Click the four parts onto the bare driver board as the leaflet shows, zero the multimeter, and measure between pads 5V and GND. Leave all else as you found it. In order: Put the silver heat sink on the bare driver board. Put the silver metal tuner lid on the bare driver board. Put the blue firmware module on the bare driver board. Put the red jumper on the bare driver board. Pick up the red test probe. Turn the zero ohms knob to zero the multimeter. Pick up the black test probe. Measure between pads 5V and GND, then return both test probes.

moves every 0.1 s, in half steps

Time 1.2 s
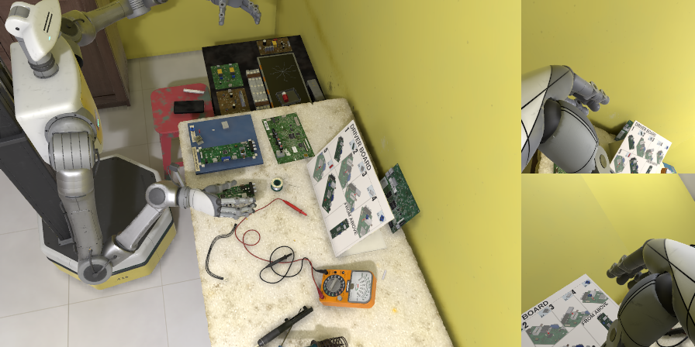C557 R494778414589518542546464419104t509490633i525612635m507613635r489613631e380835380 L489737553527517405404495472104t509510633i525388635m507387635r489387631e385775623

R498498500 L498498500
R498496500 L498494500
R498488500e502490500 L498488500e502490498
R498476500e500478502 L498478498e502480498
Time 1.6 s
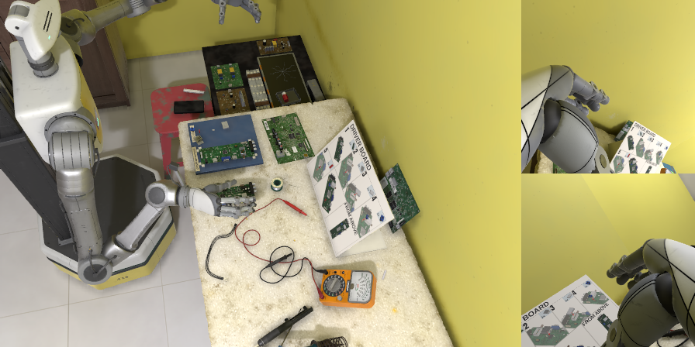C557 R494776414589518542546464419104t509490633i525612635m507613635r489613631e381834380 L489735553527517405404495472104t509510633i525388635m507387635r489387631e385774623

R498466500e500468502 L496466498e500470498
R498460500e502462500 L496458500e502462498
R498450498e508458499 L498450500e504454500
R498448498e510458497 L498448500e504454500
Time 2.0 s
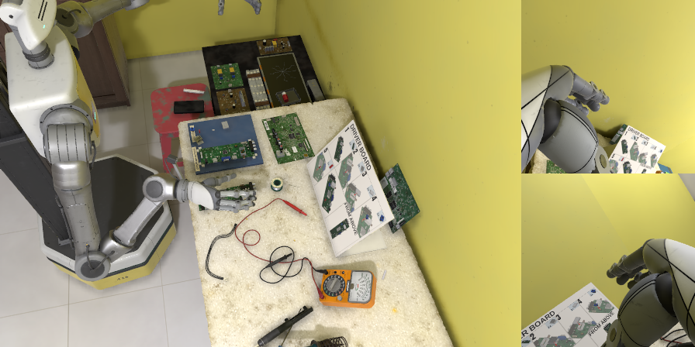C557 R494767414589518542546464419104t509490633i525612635m507613635r489613631e381826380 L489725553527516405404495472104t509510633i525388635m507387635r489387631e385766623

R500452500e510458497 L498450500e504456498
R500456500e506458500 L498454500e502458498
R498458500e502458502 L498458498e502460498
R498458500e502460500 L498458498e502460498
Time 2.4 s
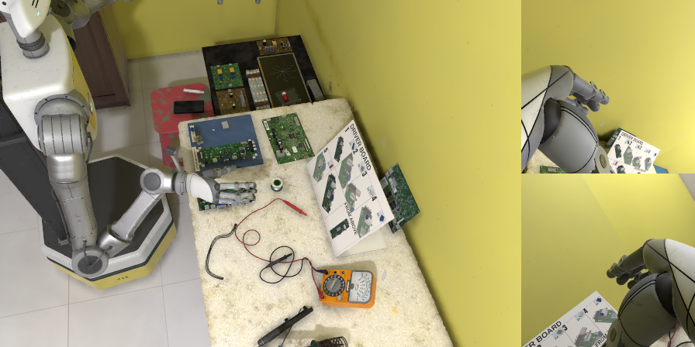C557 R494757414589518542546464419104t509490633i525612635m507613635r489613631e382817379 L489716553527517405404495472104t509510633i525388635m507387635r489387631e385756623

R498458500e502460502 L498458500e502462498
R498458500e500460502 L498458500e502460498
R498456500e502458500 L498456500e502460498
R498456498e502458500 L498454500e502458498
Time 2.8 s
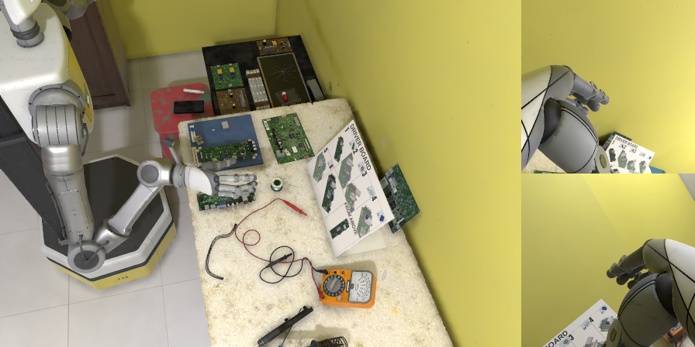C557 R494748414589518542546464419104t509490633i525612635m507613635r489613631e382808379 L489706553527517405404495472104t509510633i525388635m507387635r489387631e385747623

R498460498e500460502 L498458498e500460498
R498460500e500460502 L498460498e500462498
R498456500e504458500 L498456500e502460498
R498456500e504458500 L498456500e502460498
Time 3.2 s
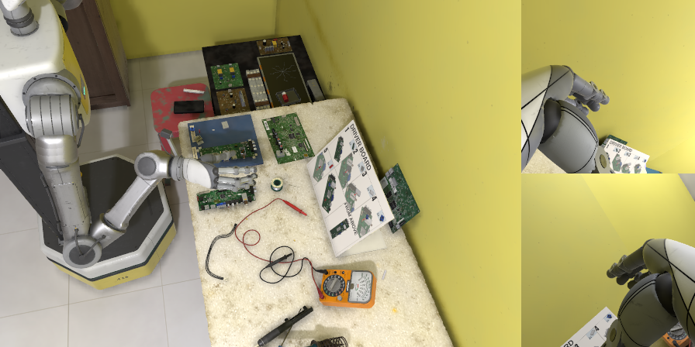C557 R494739414589518542546464419104t509490633i525612635m507613635r489613631e382798379 L489697553527517405404495472104t509510633i525388635m507387635r489387631e385738623

R498458500e502460500 L496458500e502460500
R498458500e502460502 L496460500e500462500
R498456498e502458502 L498456500e502460498
R498456498e502458502 L498456498e502458498
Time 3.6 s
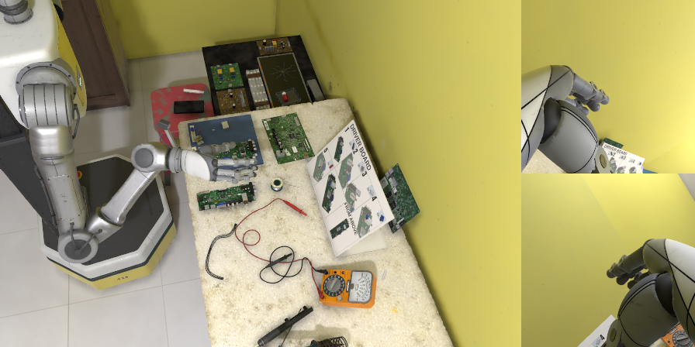C557 R494730414589518542546464419104t509490633i525612635m507613635r489613631e382789380 L489688553527516405404495472104t509510633i525388635m507387635r489387631e385729623

R498462500e498460504 L498462498e500462498
R498472500e490464505 L498470500e498470498
R498482500e494478504 L498480500
hold
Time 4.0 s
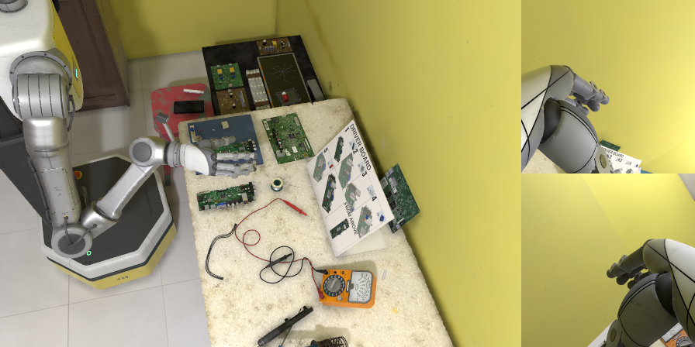C557 R494725414589518542546464419104t509490633i525612635m507613635r489613631e380782380 L489683553527517405404495472104t509510633i525388635m507387635r489387631e385722623

hold
hold
hold
hold
B499497499
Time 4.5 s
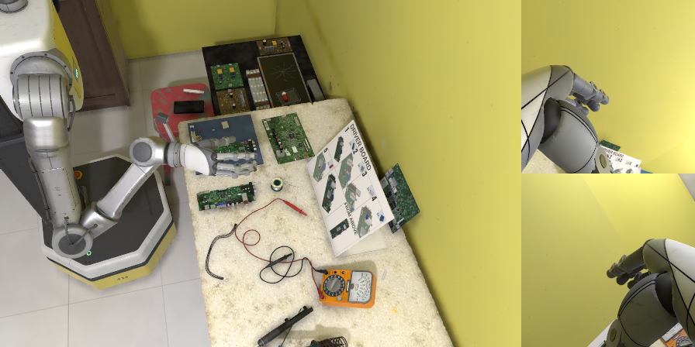C557 R494725414589518542546464419104t509490633i525612635m507613635r489613631e380782380 L489683553527517405404495472104t509510633i525388635m507387635r489387631e385722623

B498488497
B497476495
B495465492
B492456490
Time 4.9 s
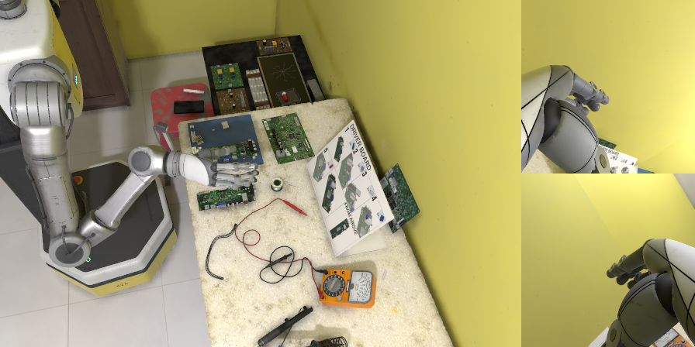C557 R495724403590518540544464418104t509490633i525612635m507613635r489613631e381782370 L492683543526516405404495473104t509510633i525388635m507387635r489387631e389722613

B491448488
B490442486
B489438485
B489436485
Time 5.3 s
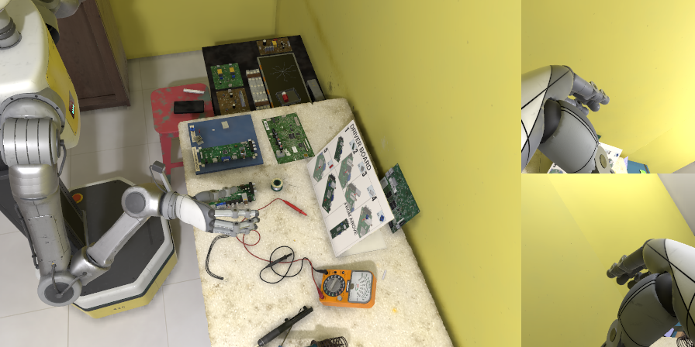C557 R496725371591518537541464416104t509490633i525612635m507613635r489613631e380782344 L499683511522516404403495477104t509510633i525388635m507387635r489387631e398722586

B490437486
B490441486
B491446487
B492453489
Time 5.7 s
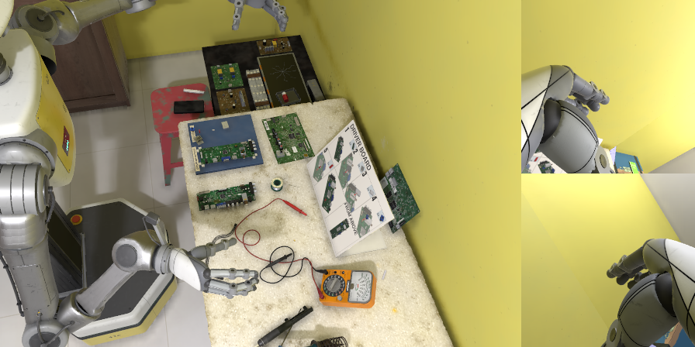C557 R496725338593518533538464415104t509490633i525612635m507613635r489613631e379782317 L505683477518517403402495481104t509510633i525388635m507387635r489387631e408722557

B494462492
B496474494
B498485496
hold
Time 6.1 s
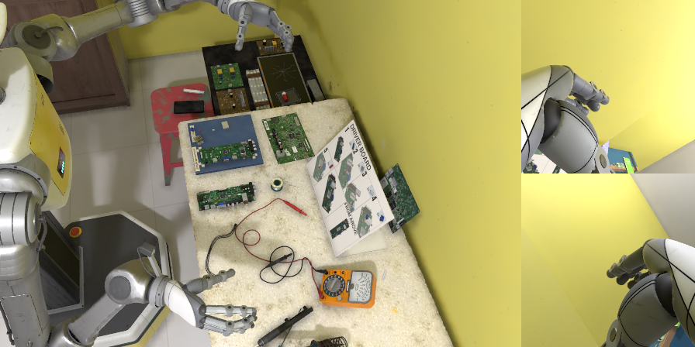C557 R496725323593518531536464414104t509490633i525612635m507613635r489613631e379782304 L507683462516517403402495483104t509510633i525388635m507387635r489387631e411722544

hold
hold
hold
hold
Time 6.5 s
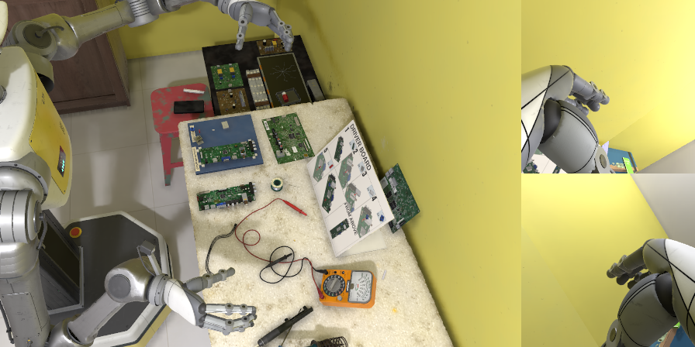C557 R496725324593518531536464414104t509490633i525612635m507613635r489613631e379782303 L507683463516516403402495483104t509510633i525388635m507387635r489387631e411722544

L498498498
Li498500500m499513501r500507501
Li495500500m498546486r499535497
Li493500500m499557464r499564471
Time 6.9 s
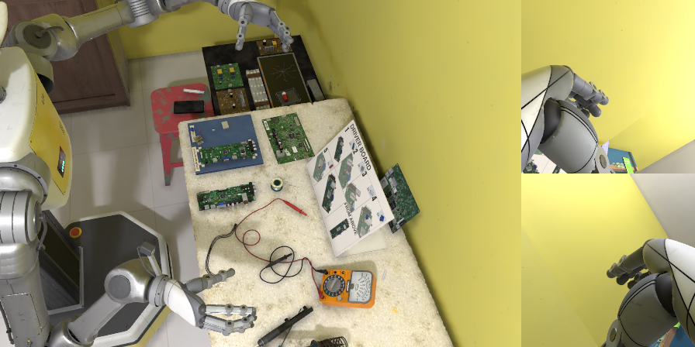C557 R496725323593518531536464414104t509490633i525612635m507613635r489613631e379782303 L507683463516517403402495483096t509510633i522388635m505409634r488401632e411722544

Li494500500m501544452r500557450
Lm501519465r500528448
Lm501505485r501506474
Lm501502493r502502491
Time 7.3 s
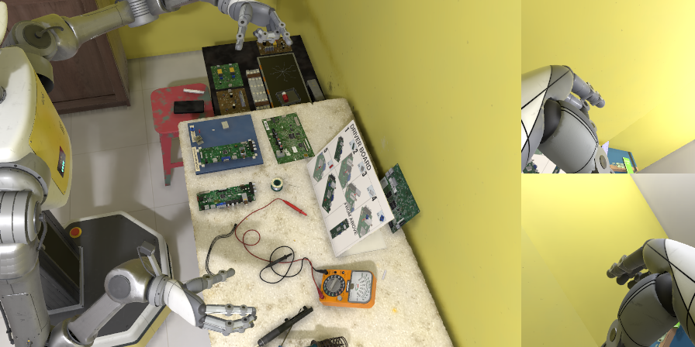C557 R496725323593518531536464414104t509490633i525612635m507613635r489613631e379782304 L507683463516517403402495483074t509510633i517388634m506453585r489457576e411722544

Lm501500495r501500496
Lm500500496r500499496
L494504500502500500500t501495501i500508501
L486516505508498502500t501491501i499511501
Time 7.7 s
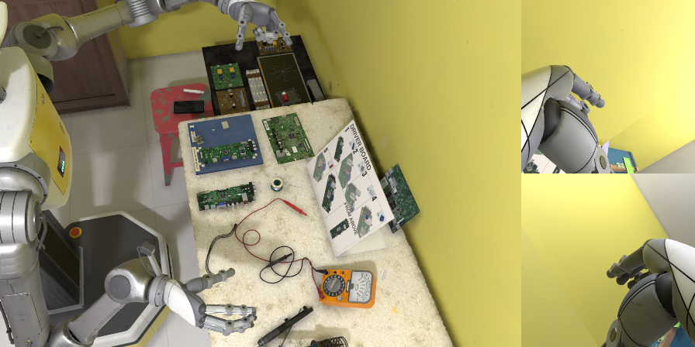C557 R496725323593518531536464414104t509490633i525612635m507613635r489613631e379782304 L507684463516517403402495483071t509509633i517391635m507453580r489457572e411722544

L474536509516494503500t502489501i500512501
L463556516524492505500t502490500i500511499
L455570518530492507500t502491499i500511496
L451578520534490508500t502491495i500510492
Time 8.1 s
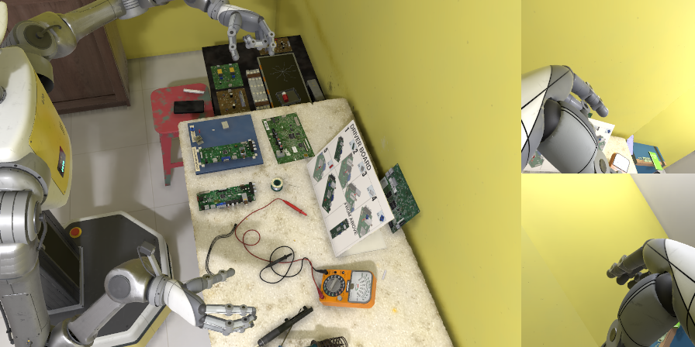C557 R496725324593518531536464414104t509490633i525612635m507613635r489613631e379782304 L500696466520533408403495477048t511495634i516408634m506453580r489457571e402718550

L449580520536490508500t502491492i500509490
L449582518536490508500t502491490i500509492
L451582518537490510500t502491493i500509497
L451582518537490510500t502490496i500504499
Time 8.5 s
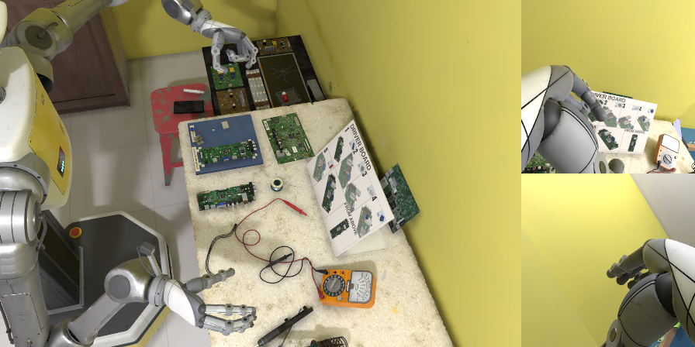C557 R496725324593518531536464414104t509490633i525612635m507613635r489613631e379782303 L490715471525558422406496467029t514482624i517420624m506453580r489457571e390711556

L451582518537490510500t502492499i501504500
L449582516536492508500i500503500
L451582516536492508500t499501502i501507498m500500499r500500499
L451582516536490508500t499507500i500501500m501500500r500499500
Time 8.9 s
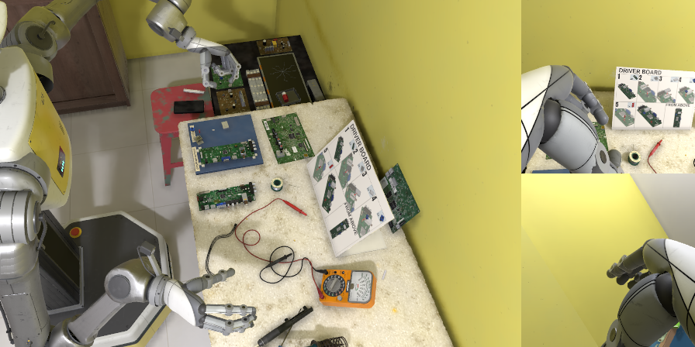C557 R496725324593518531536464414104t509490633i525612635m507613635r489613631e379782304 L479735475525577442408500460020t515475623i517426623m506453580r489457571e385708559

L451584516537488510500t500503499m500500501r500499500
L451584516535490510500t501497499m500500501r500500501
L453584516536490508500t501494499i501504499r500501500
L453584516536490508500t501486497i502513495m500500497r500500497
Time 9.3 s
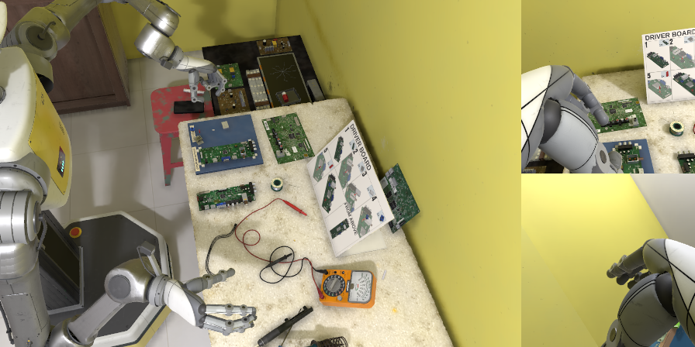C557 R496725324593518531536464414104t509490633i525612635m507613635r489613631e379782304 L469755480524591466412505453020t515476622i518426623m507453580r489457572e385711558

L453584514537490510500t501498500i500499500m500500499r500500499
L451586514537488510500m500500501r500500501
L453586512536488508500
L455582512534490508500
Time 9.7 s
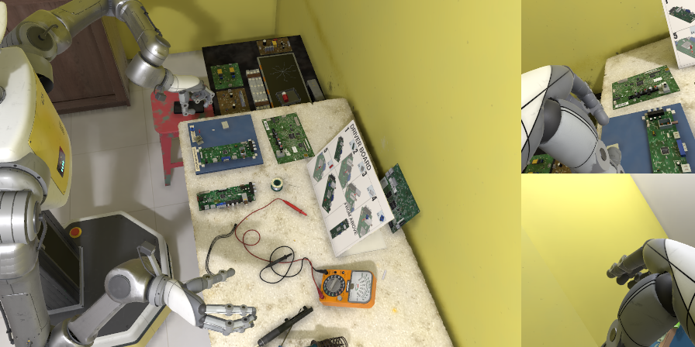C557 R496725323593519531536464414104t509490633i525612635m507613635r489613631e379782304 L458774485519598492416513448018t516473622i518426623m507453580r489457571e389722555

L462568510528492509500
L472550507520494507500
L484528503514496503500
L492510500
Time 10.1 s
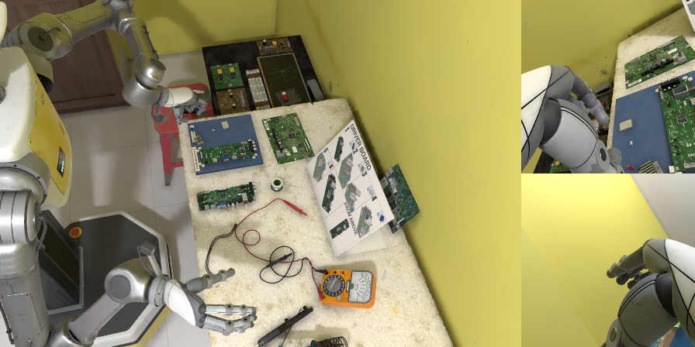C557 R496725324593518531536464414104t509490633i525612635m507613635r489613631e379782303 L452785488515598509418518446018t516473622i518425623m507453580r489457571e391730551

hold
hold
hold
hold
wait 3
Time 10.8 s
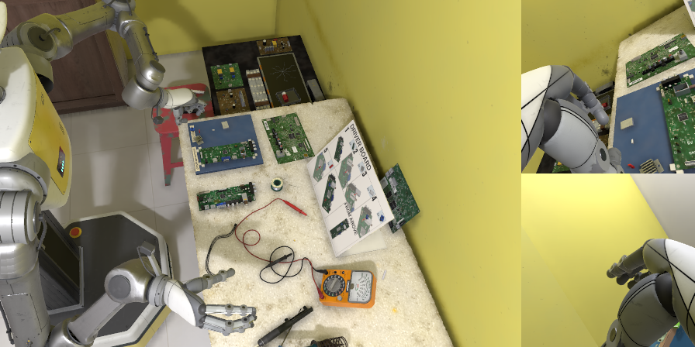C557 R496725323593518531536464414104t509490633i525612635m507613635r489613631e379782304 L452785488515598510418518446018t516473622i518425623m507453580r489457571e392731550

L498510502498500502500
L496524504496500506500
L494542508494498510500
L492560510493496512500
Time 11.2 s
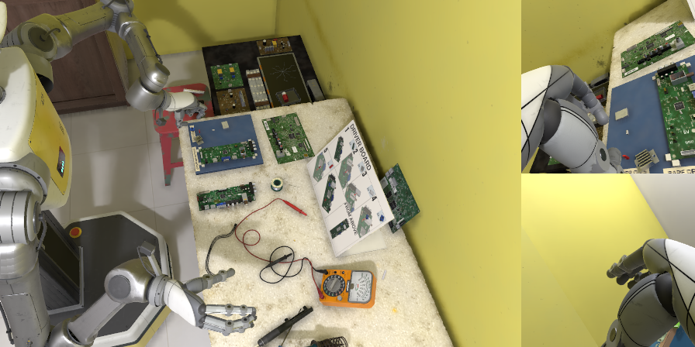C557 R496725323593518531536464414104t509490633i525612635m507613635r489613631e379782304 L451793489509599507417511445018t516473622i518425623m507453580r489457571e390732551

L493568512491496512500
L493566512491498512500e476520499
L494548508492498508500
L496530504494498506500
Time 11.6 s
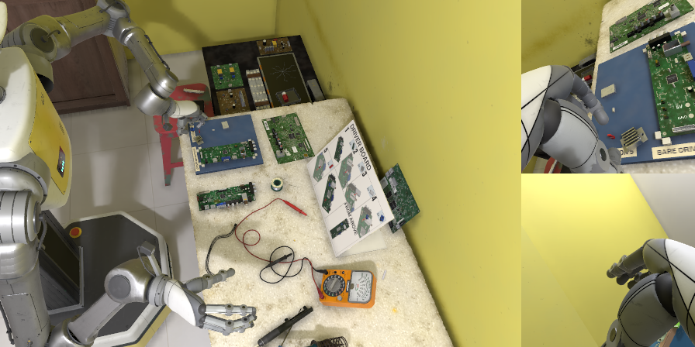C557 R496725324593518531536464414104t509490633i525612635m507613635r489613631e379782303 L450805491501600501418501443018t516473622i518425623m507453580r489457571e386736550

L496512502
hold
L498498500
hold
L500500500
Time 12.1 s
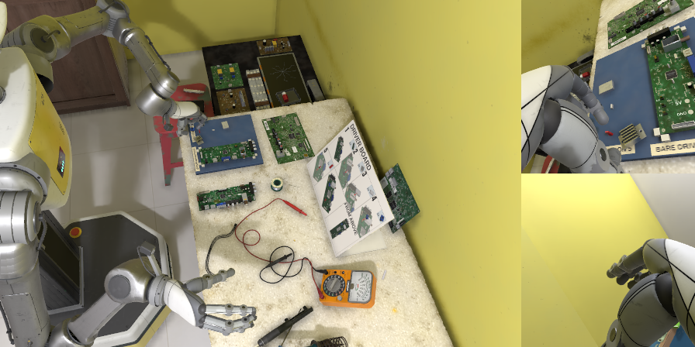C557 R496725323593518531536464414104t509490633i525612635m507613635r489613631e379782303 L449806491500600500418500443018t516473622i518425623m507453580r489457571e385736550

L504506500
L508516500
L512528499500502500500
L516536499
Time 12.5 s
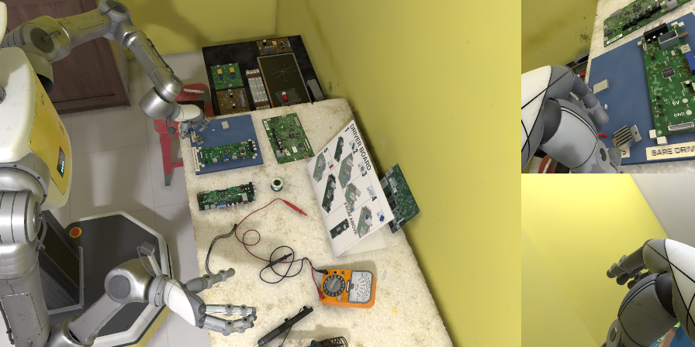C557 R496725323593518531536464414104t509490633i525612635m507613635r489613631e379782303 L452811491500600500418500443018t516473622i518425623m507453580r489457571e386738549

L512538499500502498500
L508532500
L504522500
L500512500
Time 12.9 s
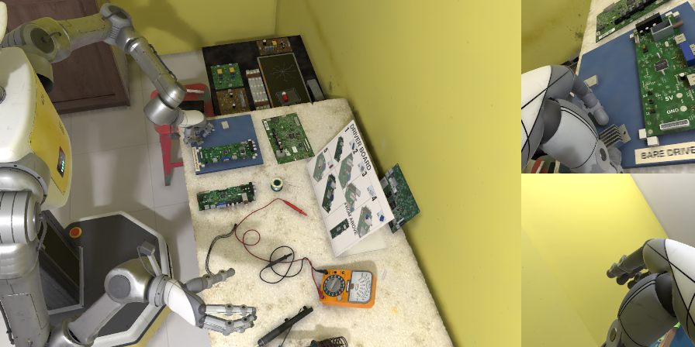C557 R496725323593518531536464414104t509490633i525612635m507613635r489613631e379782303 L454818491500600500417500444018t516473622i518425623m507453580r489457571e386741547

L498504500
hold
Lt500498500i500501500
Lt501495500i500504500
Lt501495500
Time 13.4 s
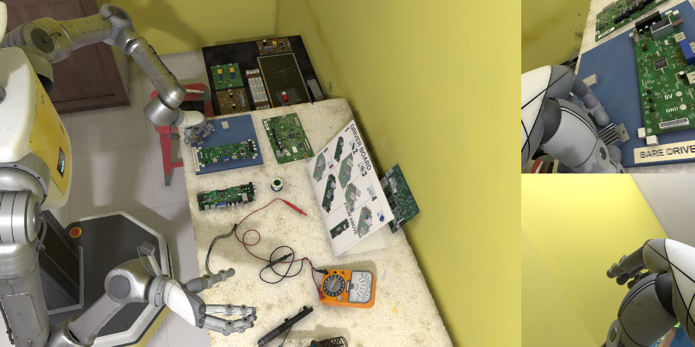C557 R496725323593518531536464414104t509490633i525612635m507613635r489613631e379782303 L454818491500600500417500444014t516470622i518427623m507453580r489457571e386742547

Lt501495500i501504500
Lt501495500i501504500
Lt501495500i501504500
Lt500499500i500502500
Lt500498499i500502499m500500499r500500499
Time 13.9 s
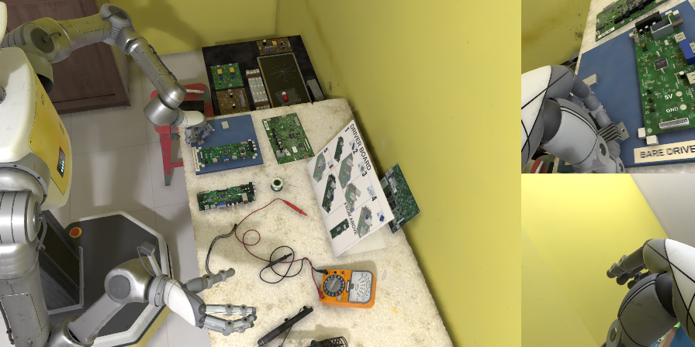C557 R496725323593518531536464414104t509490633i525612635m507613635r489613631e379782303 L454818491500600500417500444008t517466623i519431624m507453580r489457571e386742547

Lt500495498i500505498m500500497r500500497
Lt501493498i501506498m500500496
Lt501493498i501507498r500500497
Lt500493498m500500497r500500497
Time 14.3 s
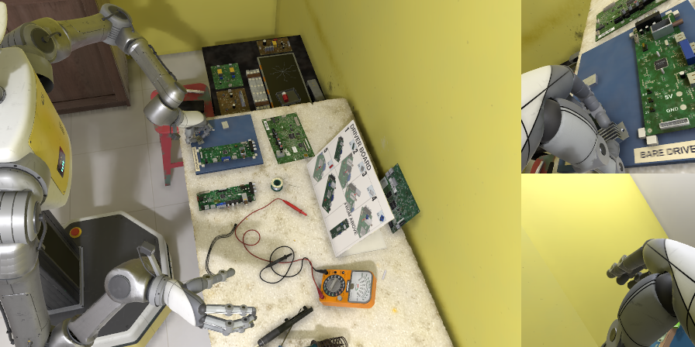C557 R496725323593518531536464414104t509490633i525612635m507613635r489613631e379782303 L454818491500600500417500444007t517465622i518431623m507453577r489457568e386742547

Lt500493498m500500497r500500497
Lt500493498m500500497r500500497
Lt500493498m500500497r500499497
hold
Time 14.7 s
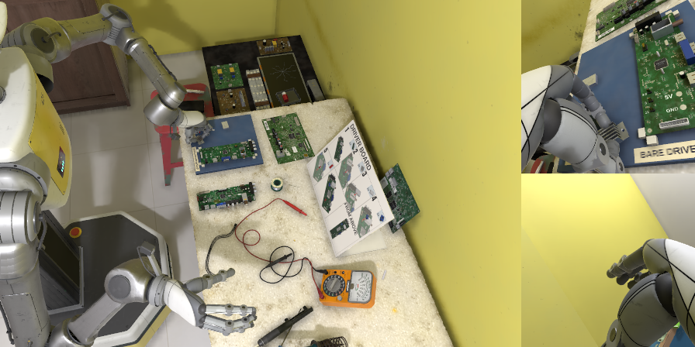C557 R496725323593518531536464414104t509490633i525612635m507613635r489613631e379782303 L454818491500600500417500444007t517465622i518431624m507453573r489456564e386742547

L498496500500502500500t500494498m500500497r500499497
L500490498500504500500
L504484496500512500500t500494498i501507497m500499497r500499498
L506478496500520500500
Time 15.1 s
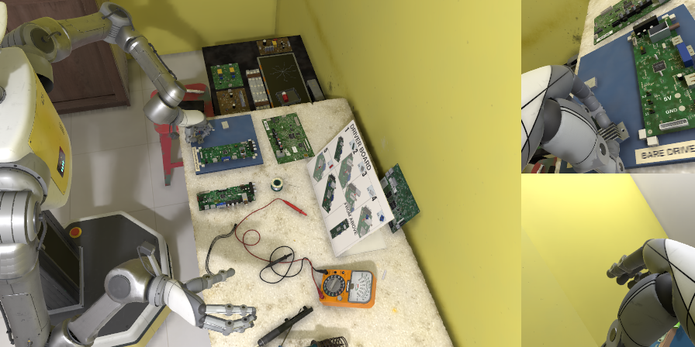C557 R496725323593518531536464414104t509490633i525612635m507613635r489613631e379782303 L454816491500600500415500448007t517465622i518431624m507453569r489455561e386740548

L508476496500526500500
L510474494500532500500
L514476491500536500500t500493499m500499499r500499499
L514480491500538500500t500493499
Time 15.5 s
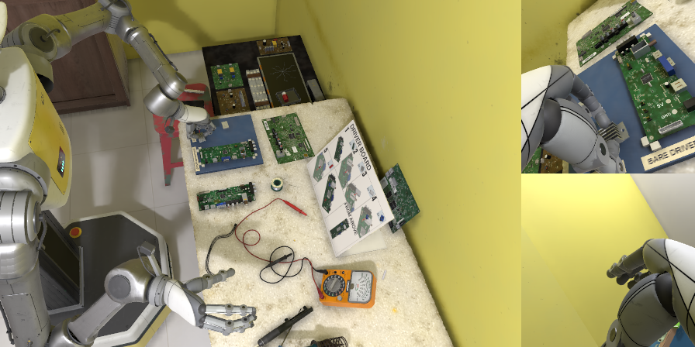C557 R496725323593518531536464414104t509490633i525612635m507613635r489613631e379782303 L457812489500600501405500469007t517465622i518432623m507452568r489454561e387732551

L514486491498538500500t500493498
L516492491498536500500
L516498491500536500500t500493498
L516500489498536500500t500493498
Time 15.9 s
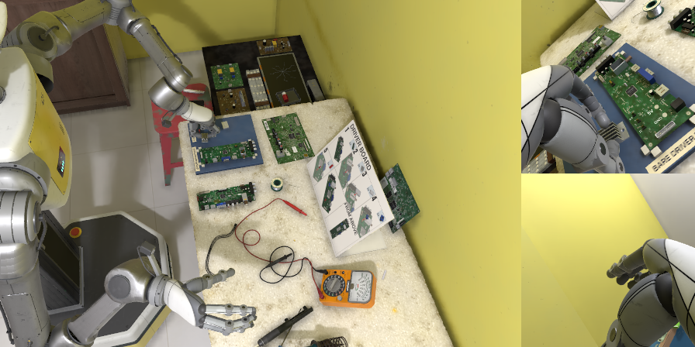C557 R496725324593518531536464414104t509490633i525612635m507613635r489613631e379782303 L460810487500600501400500497008t517465622i518432623m507451567r489454560e389725553

L516500489498536500500t500493498
L516498491498536500500t500493498
L516498491498536500500t500493498
L516500489500538500500t500493498
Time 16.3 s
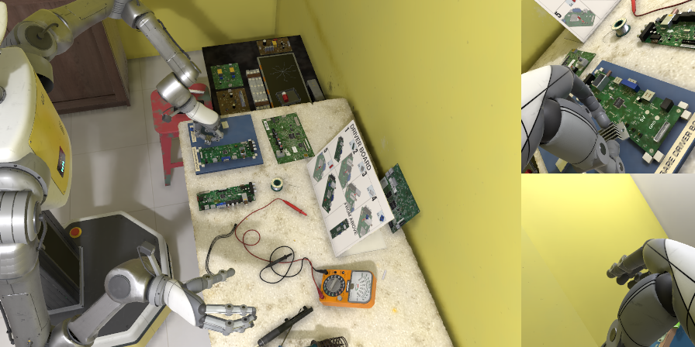C557 R496725324593518531536464414104t509490633i525612635m507613635r489613631e379782303 L464810485500600500403500524008t517465622i518432623m507451567r489454560e393719554

L516500489500538500500t500493498
L516498489498536500500t500493498
L516498489498536500500t500493498
L515500487498536500500t500493498e571436475
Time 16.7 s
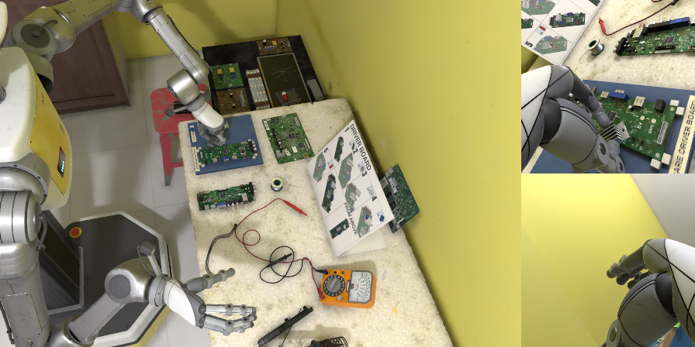C557 R496725324593518531536464414104t509490633i525612635m507613635r489613631e379782303 L468810483500600500414500550008t517465622i518432623m507451567r489454560e402711552

L514500489498530500500t499493498e578428466
L509500488498524500500t499493498e586424454
L505502486498520502500t499493498
L512500495500522500500t499493498
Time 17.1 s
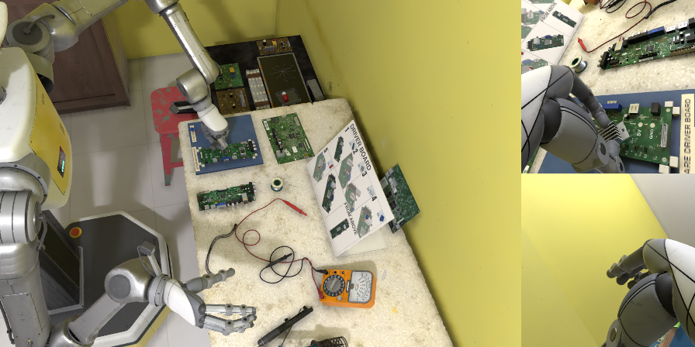C557 R496725324593518531536464414104t509490633i525612635m507613635r489613631e379782303 L470811480500600499425501567008t517465622i518432623m507451567r489454560e421695542

L518494501502528498500t499493498
L518492499504534500500t499493498
L514498493502536502500t499493498e564470407
L514502491502536502500t499493498e543490432
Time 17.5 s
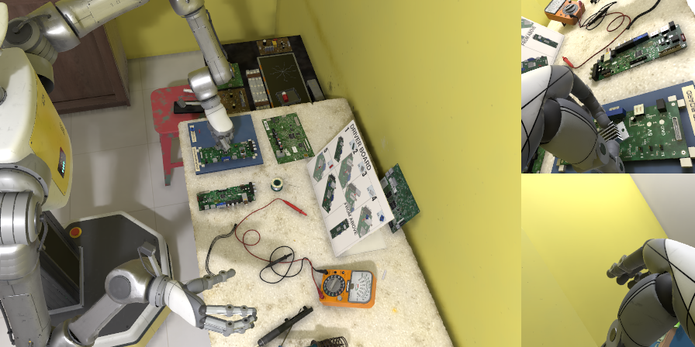C557 R496725323593518531536464414104t509490633i525612635m507613635r489613631e379782304 L474810480501600499443501582008t517465622i518432623m507451567r489454560e441680519

L514502489502536502500t499493498e533502444
L512506489502536502500t499493498e528506451
L510508492502534502500t499493498e524512457
L508510494502528500500t499493498e518516467
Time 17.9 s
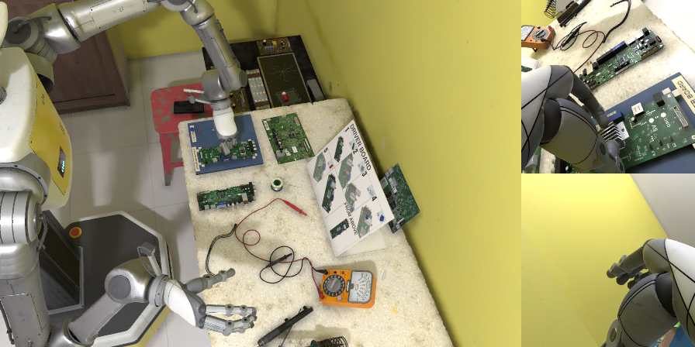C557 R496725323593519531536464414104t509490633i525612635m507613635r489613631e379782303 L477812478500600500468500595008t517465622i518432623m507451567r489454560e447681509

L504510496500520500500t499493498e511518481
L502508498500512500500t499493498e506512490
Lt499493498e504508494
Lt499493498
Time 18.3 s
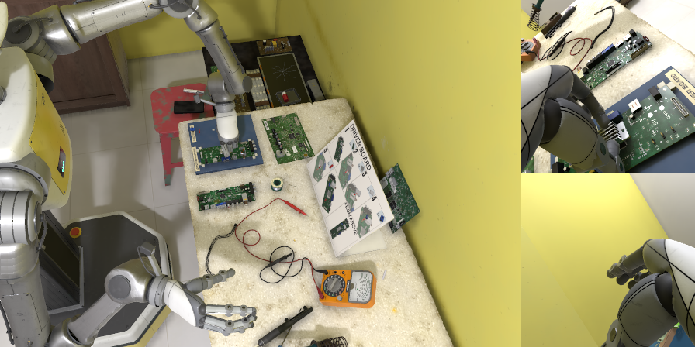C557 R496725323593518531536464414104t509490633i525612635m507613635r489613631e379782303 L478813477500600500478500597008t517465622i518432623m507451567r489454560e449683507

Lt499493498
Lt499493498
Lt499493498
Lt499493498
Lt499493498
Lt499493498
Lt499493498
Lt499493498
Lt499493498
Lt499493498
Lt499493498
L498498502500502500500t499493498
L496498502498502500500t498493498
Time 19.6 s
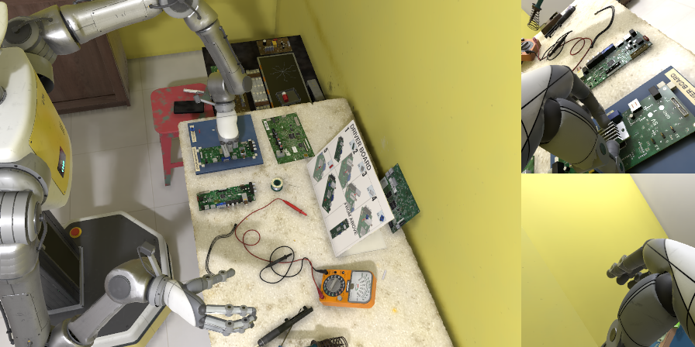C557 R496725323593518531536464414104t509490633i525612635m507613635r489613631e379782303 L478813477500600500478500598008t517465622i518432623m507451567r489454560e449683506

L496500502496502498500t498493498
L496500504t498493498
L498498504498502500500t498493498
L498498502t498493498
